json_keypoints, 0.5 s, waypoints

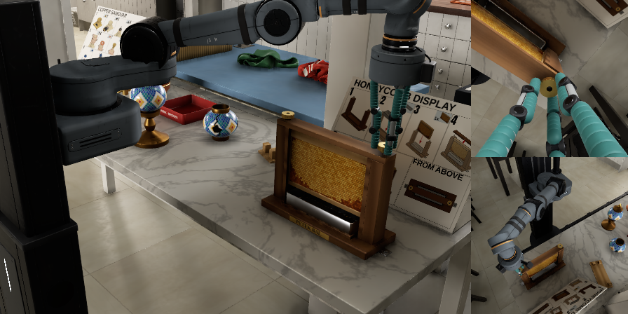R 494 -453 992, 0 0 -100, 98 -20 0, 28. Base. Camera -420 -992 1424, 61 67 -42, 74 -67 1
{"arm": {"points": [493.8, -453.5, 1111.8, 470.7, -448.7, 991.8, 517.5, -458.2, 991.9]}, "base": [0.0, 0.0, 0.000]}

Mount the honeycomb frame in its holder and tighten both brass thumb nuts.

{"arm": {"points": [493.3, -453.8, 1110.9, 487.9, -436.4, 990.9, 499.2, -471.8, 991.0]}, "base": [0.0, 0.2, 0.000]}
